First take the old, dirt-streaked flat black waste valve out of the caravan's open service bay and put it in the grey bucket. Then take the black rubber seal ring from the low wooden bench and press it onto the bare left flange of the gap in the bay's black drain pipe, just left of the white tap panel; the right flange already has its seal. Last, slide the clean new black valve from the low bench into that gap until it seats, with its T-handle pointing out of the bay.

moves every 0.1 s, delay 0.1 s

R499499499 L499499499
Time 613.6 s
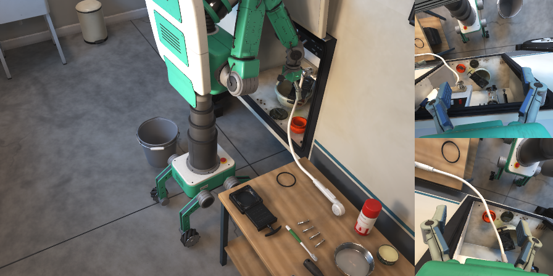C543 R592769606500600500447500585116e545644605 L540699695500600500447500585116e474656746

B495499495
B482498483
B466497469
B454496458
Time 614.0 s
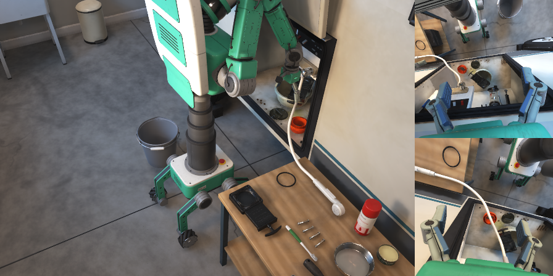C543 R586769599499600499451500587116e538644599 L539700690499600499450501587116e474656742

B450496454
B455497459
B468498470
B485499485
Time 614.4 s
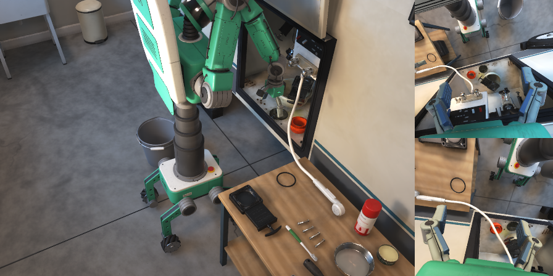C543 R566769575500600501461500592116e520644583 L529699671500600500461500592116e472656733

R502499504 L502500505
hold
hold
hold
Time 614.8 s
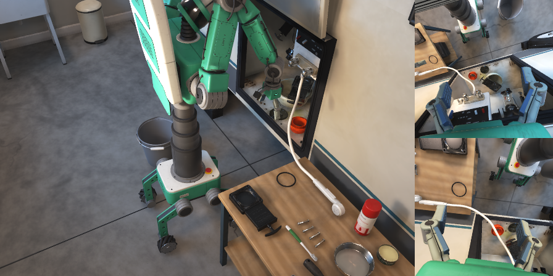C543 R566769576500600500461500592116e519644583 L530699672500600500461500592116e472656733

hold
hold
hold
hold
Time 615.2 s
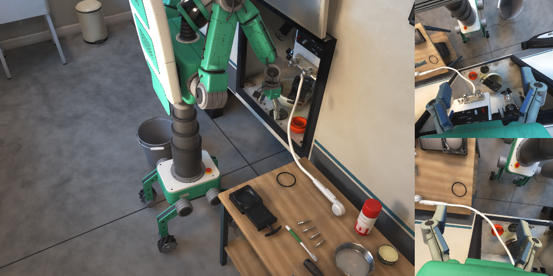C543 R566769576500600500461500592116e519644582 L529699671500600500461500592116e472656733

hold
hold
R499501499 L499501499
R499506499e502508501 L499506499e501507500
R499511499e500514501 L499511499e501514500
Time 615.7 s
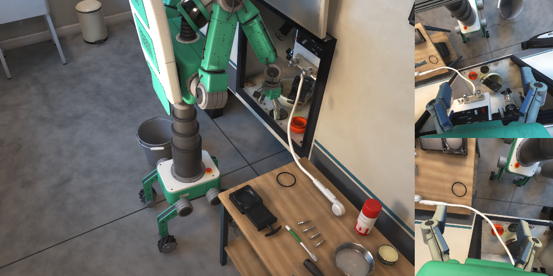C543 R566769576500600500461500592116e519645582 L529700671500600500461500592116e472657733

R500516499e499519501 L499515499e501519500
R500519499e502521501 L499519499e501521500
R499524499e506523500 L499524499e502522501
R499525500e507523500 L500525499e502523501
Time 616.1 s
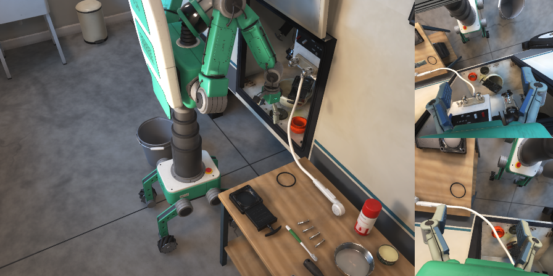C543 R566777575500600500461500592116e520653582 L529708671500600500461500592116e472665733

R499524500e506523500 L500523499e501522501
R499521499e503522500 L499521499e501522500
R499520499e502522500 L498520499e501522500
R499519499e500522501 L499519499e501522500
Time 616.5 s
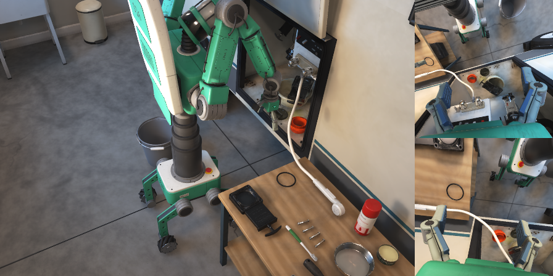C543 R566787575500600500461500592116e521663582 L529718671500600500461500592116e473674733

R499520500e501522501 L499519499e501522500
R499519500e500522501 L499519499e501522500
R499520499e502522501 L499520499e501522500
R500519499e501522501 L499519499e501521500
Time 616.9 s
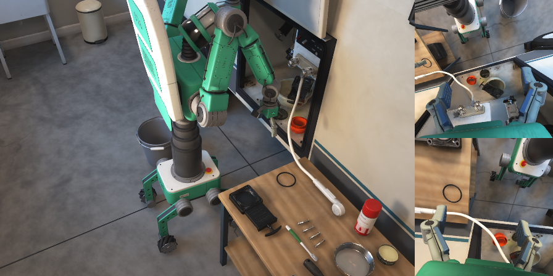C543 R566796576500600500461500592116e521671582 L529727671500600500461500592116e473683733

R500521499e503522500 L499521499e501522500
R500520499e501522501 L499520499e501522500
R499520499e501522501 L499520499e501522500
R499519500e499522501 L499518499e501521500
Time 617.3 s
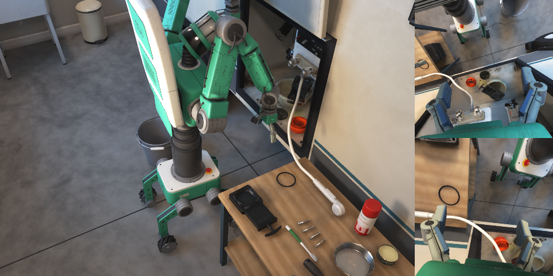C543 R566805575500600500461500592116e521680582 L529736671500600500461500592116e473692733

R499520500e500522501 L499519499e501522500
R499521499e502523501 L500521499e501522500
R499521499e502522500 L500521499e501522500
R499520499e502522500 L499521499e501522500
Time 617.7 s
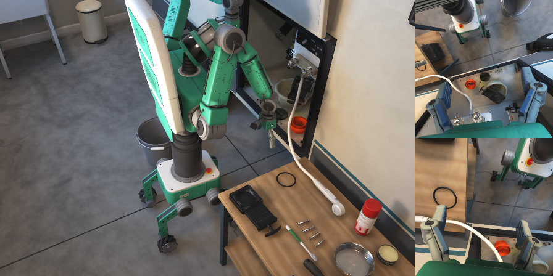C543 R566814576500600500461500592116e521689582 L529745671500600500461500592116e473701733

R500519499e501522501 L499519499e501522500
R500520499e501522501 L499519499e501522500
R500521500e501522501 L499520499e501522500
R499519500e499522501 L499519499e501522500
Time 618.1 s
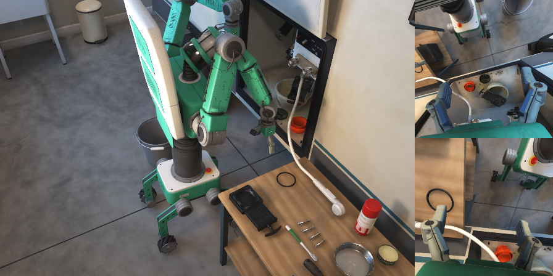C543 R566823575500600500461500592116e521698582 L529753671500600500461500592116e473710733

R499515499e494521502 L499515500e501521499
R499510499e493517502 L499510500e501517499
R500505499e497510501 L499505499e501509499
R500501500
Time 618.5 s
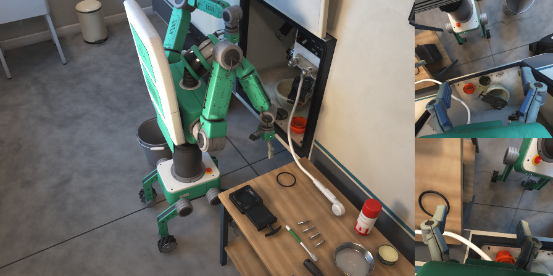C543 R566829576500600500461500592116e518705582 L529760671500600500461500592116e472717733

hold
hold
hold
hold
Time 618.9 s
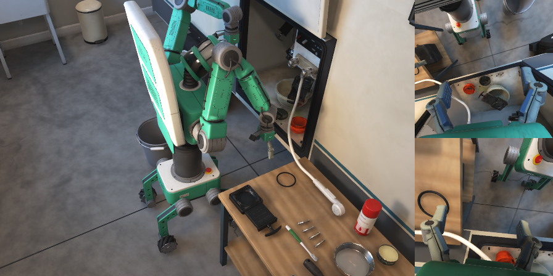C543 R566829576500600500461500592116e519705582 L529760671500600500461500592116e472717733

L514519514503498494500
L529540529506495488500
L536550537508494485500e503515518
L536549537508495484500
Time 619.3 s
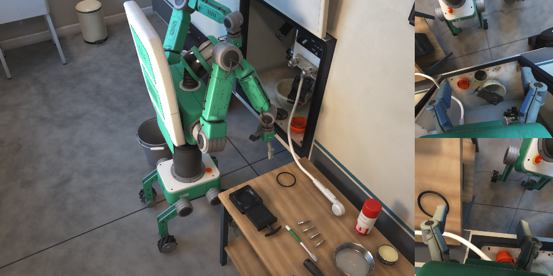C543 R566830576500600500461500592116e519705582 L539773681513599507456499590116e473720737

L538548534508495485500
L540547531508494485500e515511506
L544546526508493486500e524511500
L547544523507493487500e531510494
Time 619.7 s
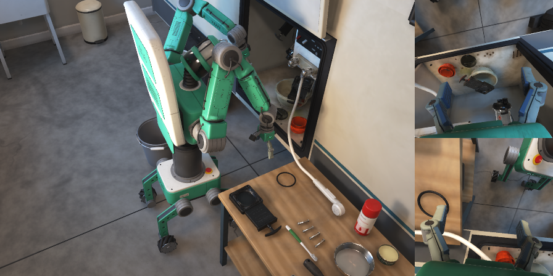C543 R566829576500600500461500592116e519705582 L556793694531593520449499586116e479725740

L551542518507493488500e538510487
L554541514508493488500e545513482
L556540510508493489500e549517477
L558539508507492490500e551522473
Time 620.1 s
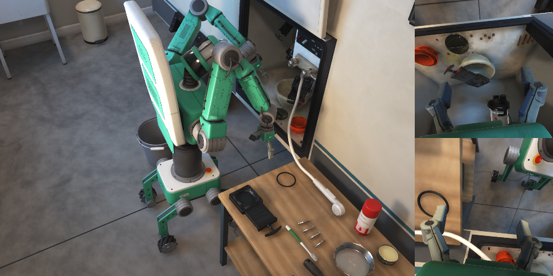C543 R566829576500600500461500592116e519705582 L578811701541585533440499580116e496730733

L559538507507492490500e552527471
L555535506506493491500e548531472
L535522503504496493500
R499499499 L513508501
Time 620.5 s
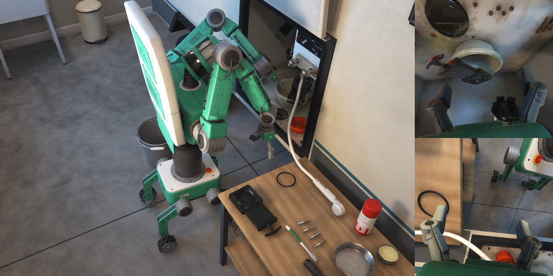C543 R566830576500600500461500592116e519705582 L599825704546578543432499573116e514740722

hold
hold
hold
hold
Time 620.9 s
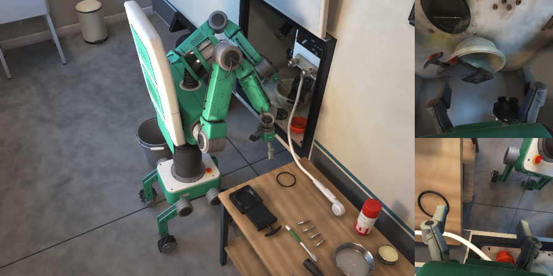C543 R566830575500600500461500592116e519705582 L599825704547577543432500574116e514740722

L499497499
hold
hold
hold
L516506504502497499500
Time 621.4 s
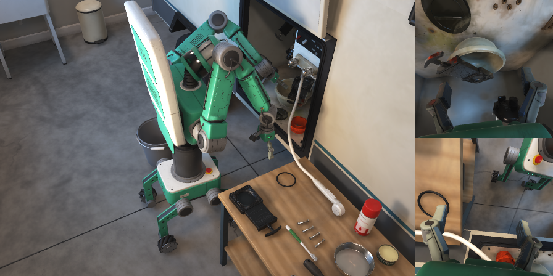C543 R566830575500600500461500592116e519705582 L599825703548577543432500574116e514740722

L532514507503495498500
L541520508503495497500e528532482
L540518508503495496500e526534483
L538516508503494497500e525536481
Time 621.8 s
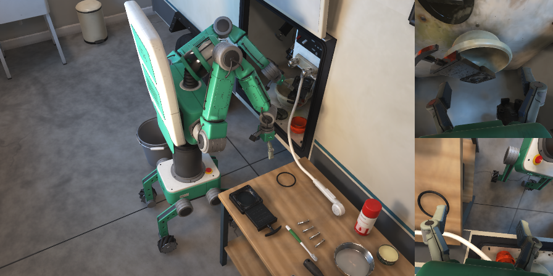C543 R566830575500600500461500592116e519705582 L612831706547574549428500569116e524751715

L536515507502493498500
L533513506501491499500
L529510504500489499500
L526509503499488500500
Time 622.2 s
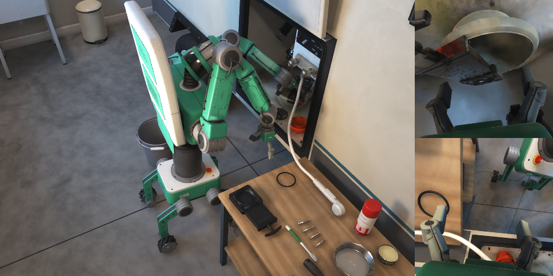C543 R566830575500600500461500592116e519705582 L627838709541572556420499560116e533766705

L523510502498488500500
L516512502498489500500
L509512501498489500500
L503511501498490501500
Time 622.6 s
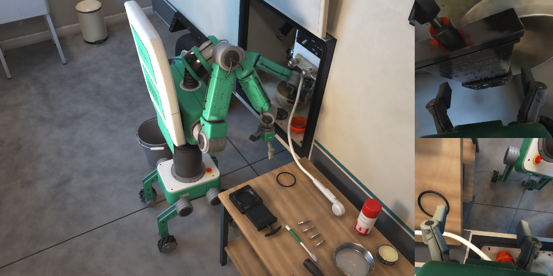C543 R566830575500600500461500592116e519705582 L636843710531574560411500546116e538784691

L500507500
hold
L498498502500500499500
L497498501500500499460
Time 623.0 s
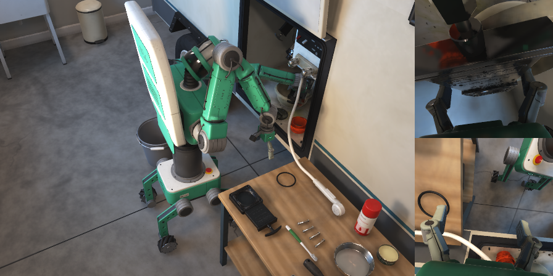C543 R566830575500600500461500592116e519705582 L637846710526575560408500539116e539792684

L497498501500500500460
L497498500500500500460
L497499499500500500460
L497500501500500500460
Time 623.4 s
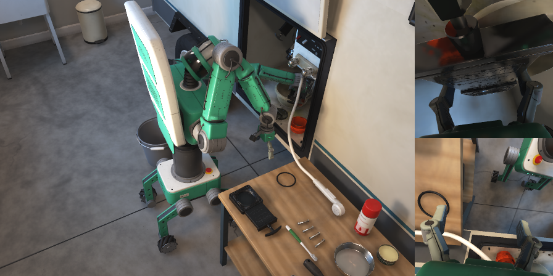C543 R566830575500600500461500592116e519705582 L637845710526575560408500539097e539792684

L497500501500500500490
L497500501500500500490
L497500501500500500490
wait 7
Le499507501
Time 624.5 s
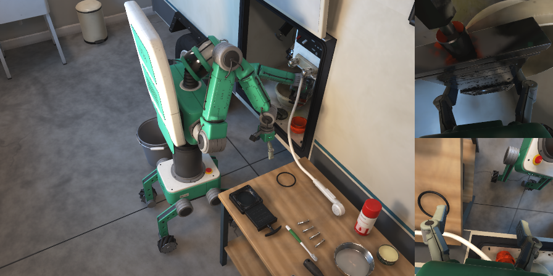C543 R566830575500600500461500592116e519705582 L637845710526575560408500539097e539792684

hold
L497499502501501500500e498501511
Re502501501 L495494504503505499500e498485532
L493488505504508498500e495473543
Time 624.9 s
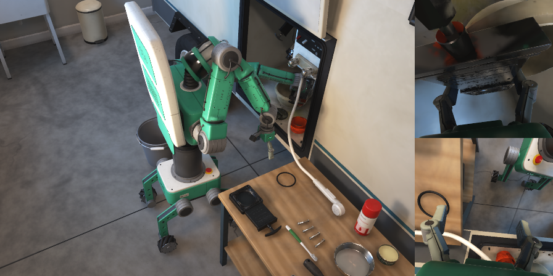C543 R566830575500600500461500592116e517706583 L636845710528574561409500542097e538790691

L492482507505510497500
L488482505505511497500
L479480503505512497500
L468481499503512498500
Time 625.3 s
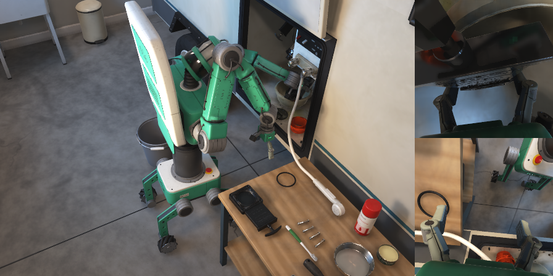C543 R566830575500600500461500592116e518705582 L632838712541568561417500556096e534775708

L460482496501512499500
L457481495500513500500e474466539
L455481494500513500500e472471537
L454481491500513500500e471473532
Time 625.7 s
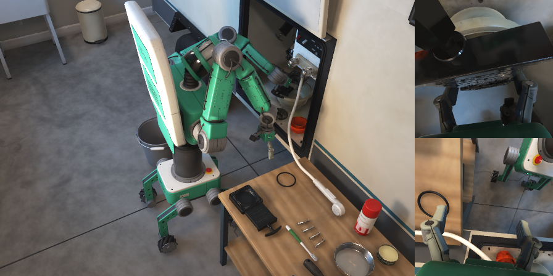C543 R566830575500600500461500592116e519705582 L615832710553566553429500571096e523759725

L451482485499511502500e472475525
L448481478498509504500e474476519
L446481472496508506500e476478515
L445481469495507507500e478479511
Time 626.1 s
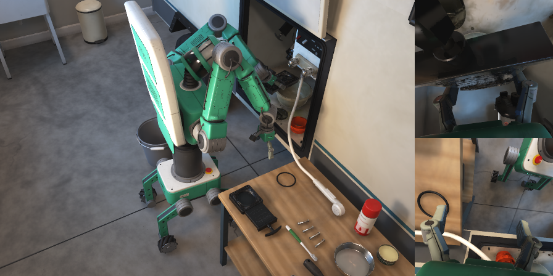C543 R566830575500600500461500592116e519705582 L590824700557572540442500581096e511749734

L445483469495506509500e480481509
L446486469494505510500e482484507
L450491473491503513500e484490508
L454498478488500517500e487498511
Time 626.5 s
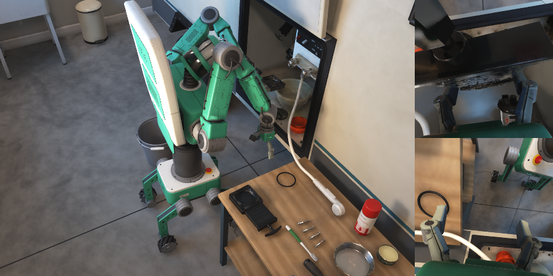C543 R566830575500600500461500592116e519705582 L571820690549581531447500585096e503742738

L457503483486497521500e490505513
L459507485485496523500
L460508486484495523500
L460510488484495522500e495518517
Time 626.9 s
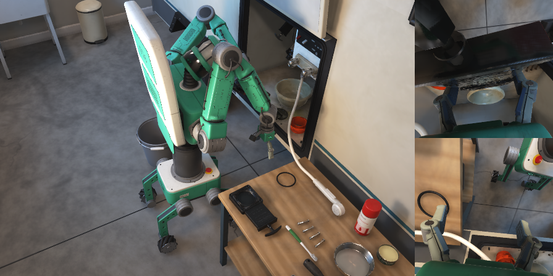C543 R566830575500600500461500592116e519705582 L551824683516598511442501581096e499744743

L461516495486495519500e494523520
L463527505489496515500e491527522
L464538516493496511500e486530525
L466548526496495507500e481533527
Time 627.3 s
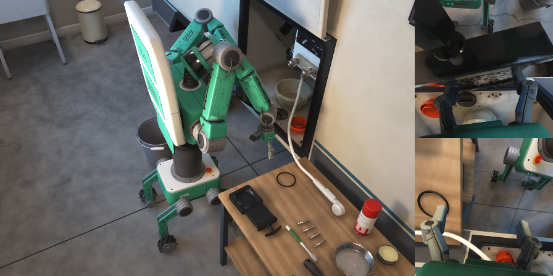C543 R566830576500600500461500592116e519705582 L536838687497600497437500577096e494755753

L467553531497495504500e476534528
L467556534498495502500e472536527
L466555534499496502500e469535525
L465553534499496502500e466533522
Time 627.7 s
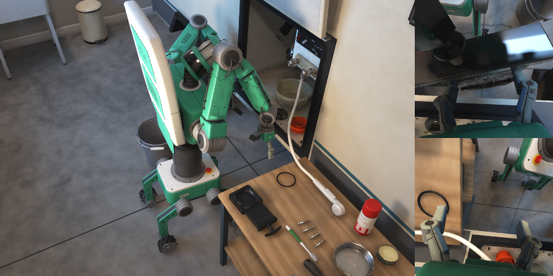C543 R566829576500600500461500592116e519705582 L524859699494600494432500574096e483770764

L462548534499496502500e460530520
L458542533499495501500e453527517
L452535533500495501500e443524515
L447528533500496501500e432523511
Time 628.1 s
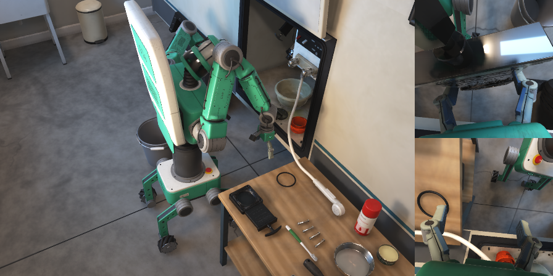C543 R566830576500600500461500592116e519705582 L507879713493599491428501569096e462781772

L443522533500496501500e418525505
L440516532501496501500e405526495
L438512530501496501500e396528482
L438510528501496501500e396526468
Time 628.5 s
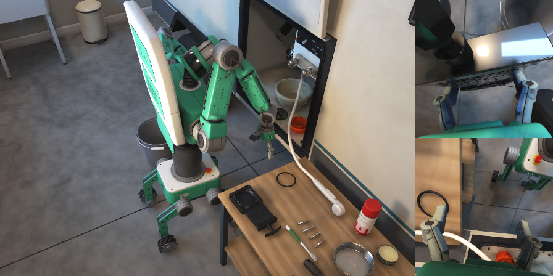C543 R566829576500600500461500592116e519705582 L482887727493599490424501565097e423792770

L438510526501496501500e405519457
L435509521501496501500
L432507515501496501500
L431505506501496501500
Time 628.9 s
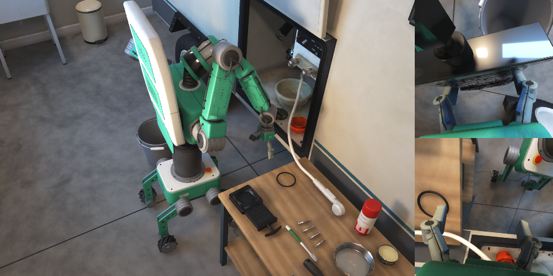C543 R566829576500600500462500592116e520705582 L456892736493599490420501560096e386797749

L429503498501496501500
L428502490501496500500
L428501484500496500500e467461445
L428500480500496501500e487444469
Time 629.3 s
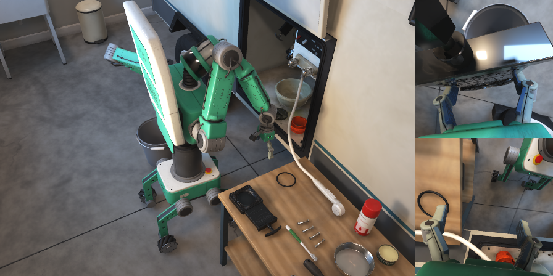C543 R566829576500600500462500592116e520705582 L422895731494599490417501555096e366786723

L436499482e504442493
L462498489500499501500e508464503
Le505490504
hold
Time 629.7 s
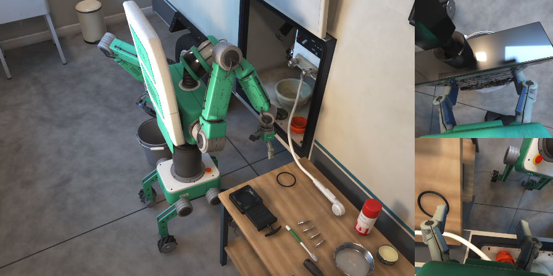C543 R566830576500600500461500592116e520705582 L408895728494599490416500554096e367770721

hold
L500497499
L500498499
L502517502499500501500
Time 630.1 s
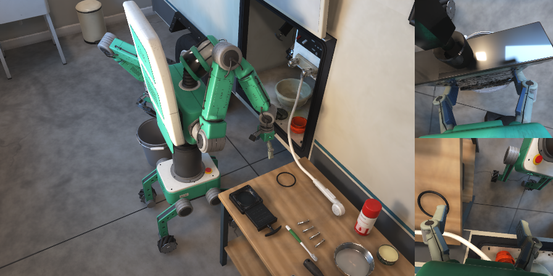C543 R566829576500600500461500592116e520705582 L409895727493599489416500554096e367770722

L504543506496500503500
L506561508495500503500
L505564507495500503500
L503560504
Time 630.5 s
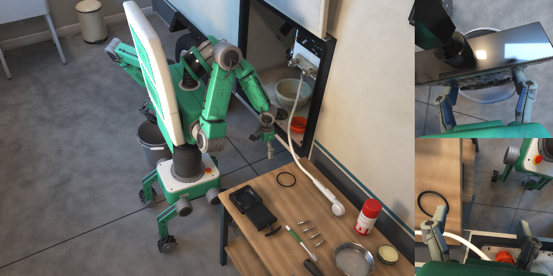C543 R566829576500600500461500592116e520705582 L410918730490598483415500553096e375791738

L501555502
L499554500
L500557501
L501559500
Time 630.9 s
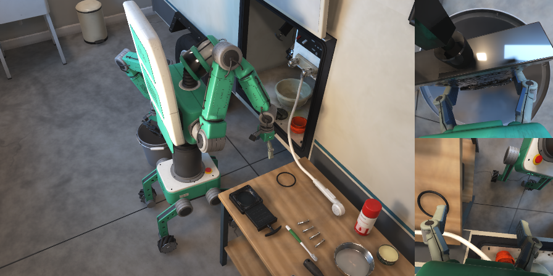C543 R566829576500600500461500592116e520705582 L410944731489598482415500553096e381813740

L501560500
L501556500
L501544500
L501532500
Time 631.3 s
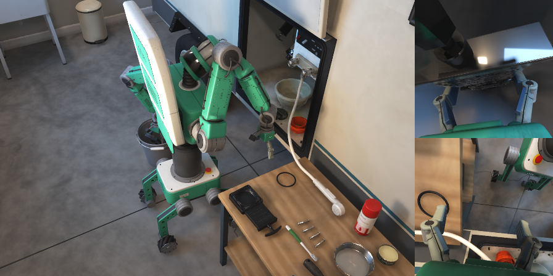C543 R566829576500600500461500592116e520705582 L411968731489598482416501554096e387836732

L500525500
L501520500
L500509500
L500500500
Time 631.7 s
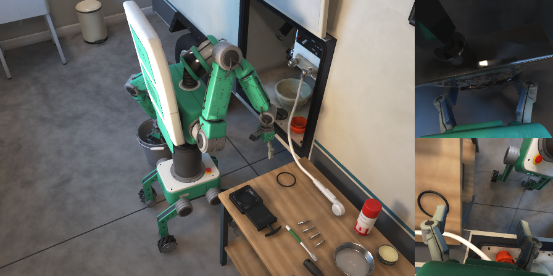C543 R566829576500600500461500592116e520705582 L411977731489598482415501553096e391844728

hold
hold
L500498500500500500519
hold
hold
